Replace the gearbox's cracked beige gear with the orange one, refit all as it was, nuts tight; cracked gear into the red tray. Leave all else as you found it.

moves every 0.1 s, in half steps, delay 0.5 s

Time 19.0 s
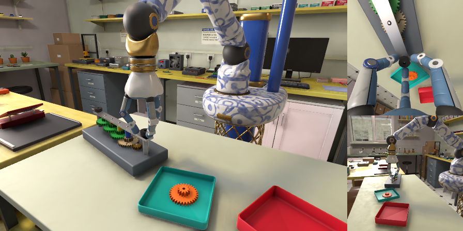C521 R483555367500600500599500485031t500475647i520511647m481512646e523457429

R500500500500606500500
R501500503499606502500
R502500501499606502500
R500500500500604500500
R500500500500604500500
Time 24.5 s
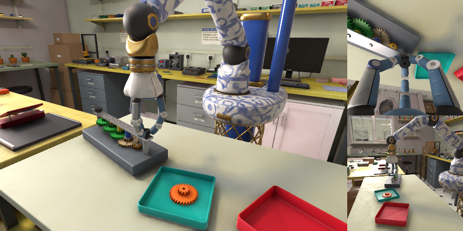C521 R483555367499600500576500435020t500482647i515509647m485508646e526457427

R500498500501396498500
R501498498498402499500
R501498498498438499500
hold
R501500498500496500500
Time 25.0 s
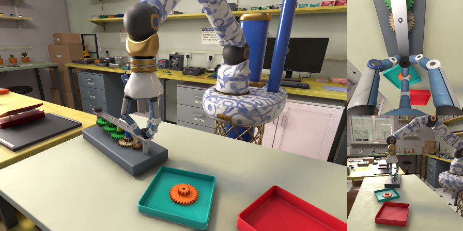C521 R483555367499600500596501529020t500481647i516509647m485508646e520458431

Rt500515493i485486490m514491492
hold
Rt500511495i488490493m511493494
R500498500498504499500t500504498i496497498m504497498
R500498500498508499500t500499500i500501500m499500500
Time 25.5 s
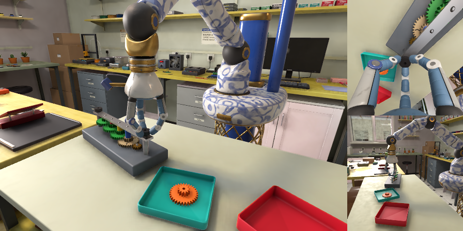C521 R483555368500600500557500582020t500482647i516509647m486509646e516459434

R500498500500520500500t500499500i500501500
R500498500500540500500t500498500i501501500m498500500
R500498500500568500500t500498500i501501500m498501500
R500500500502592501500t500495499i504503499m495502499
R500500500502604501500m495502500
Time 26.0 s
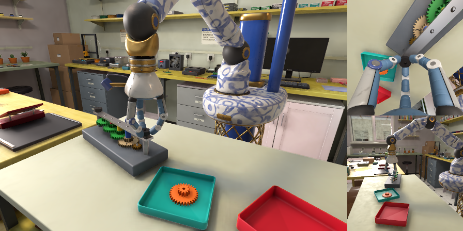C521 R483555368500600500558500582021t500481647i517509647m486509646e516459434

R500500500500606500500t500498499i502502499
R499500502500606500500
R500500500502606501500t500501500
R500498500502608501500
R502498501500606500500
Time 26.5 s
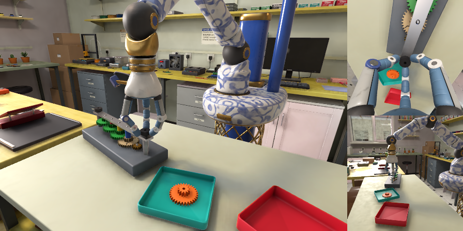C521 R483555367500600500589500545027t500477647i520510647m483511646e519458432

R502500501499606502500
R500500500502606501500
R500500500500606500500
R500500500500606500500
R499500502502606501500
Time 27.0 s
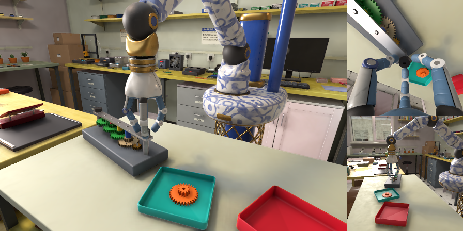C521 R483555367500600500586500449033t500476646i522512646m479512646e524457428

R500500500502606501500
R500500500499606502500
R499500502499606502500
R499500502500606500500
R500500500500606500500
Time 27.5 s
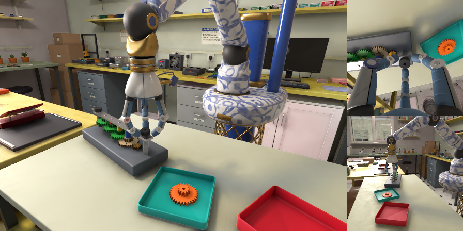C521 R483555367500600500504500400033t500476646i521512646m479512646e530456424

R500500500500606500500
R500500500502606501500
R500500500501606503500
R502500501499606502500e527508480
R501498503500608500500
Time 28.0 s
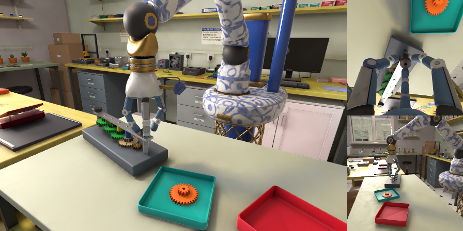C521 R483555368500600500419500442033t500476646i522512646m479512646e535457420

R500498500500606500500
R498500499499604502500
R500500500501606503500
R500500500502606501500
R500500500500598500500
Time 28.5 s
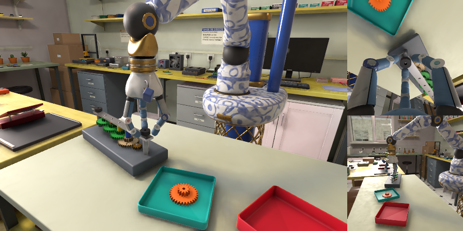C521 R483555368500600500407500537033t500476646i522512646m479512646e541459415

R499500502500562500500
R501500503500522500500
R500500500
hold
Rt500502500i498499500m502499500
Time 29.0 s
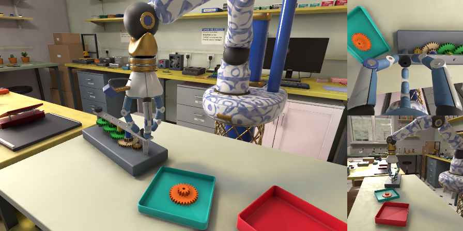C521 R483555367500600500481500598033t500476646i522512646m479512646e546463410

Rt500504500i496498500m504498500
R499500502500498500500
Rt500504500i496498500m504498500
R500500500500498500500t500499500i496498500m504497500
R502500501500496500500t500499500i496498500m504497500
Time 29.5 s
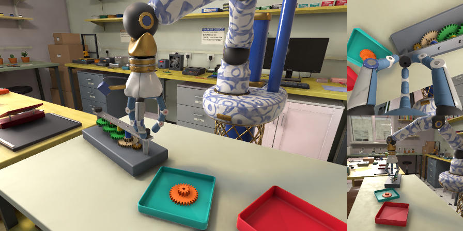C521 R483555367500600500508500600033t500476646i521512646m479512646e547464409

R502500501500492500500t500501499i499499499m501499499
R500500500500482500500t500507498i493496496m507496496
R498500499500466500500t500511496i487493493m512494493
R500500500500434500500i489493494
R500498500500408500500t500508497
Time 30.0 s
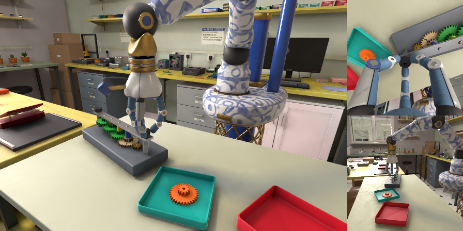C521 R483555367500600500507500600024t500479646i517510647m483510647e547464409

R500498500500396500500t500508497i489492494m513494494
R500498500500394500500t500510496i487491493m514494493
R501498498501394498500t500511495i486490492m516493492
R501500498501394498500t500511495i485489491e482494512
R501498498499394497500m516492491
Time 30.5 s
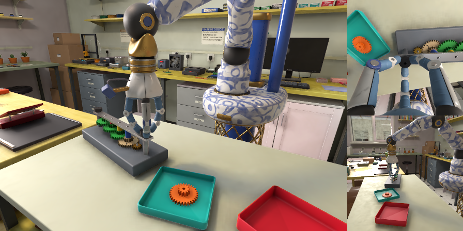C521 R483555368500600500468500595021t500481646i515510646m484508646e546463410

R503498499499392497500
R503500499498394499500
R503498499500394500500
R503498499501392498500
R503500499501394498500
